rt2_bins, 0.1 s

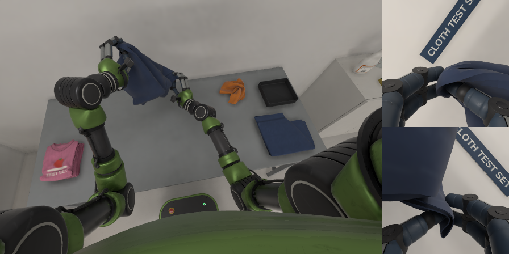R 669 -42 398, 92 24 30, -10 -60 79, 0, tips 0 -5 140, 12 8 144, -12 7 144. L 609 122 633, 98 -18 3, -7 -52 -85, 0, tips 0 6 142, 12 -9 145, -12 -9 144. Base. Camera 95 -11 1027, 43 -8 -90, -18 -98 0

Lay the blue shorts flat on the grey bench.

0 128 124 135 122 131 124 255 128 128 128 128 128 128 128 128 128 128 129 124 128 131 128 255 128 128 128 128 128 128 128 128 128 128 128 128
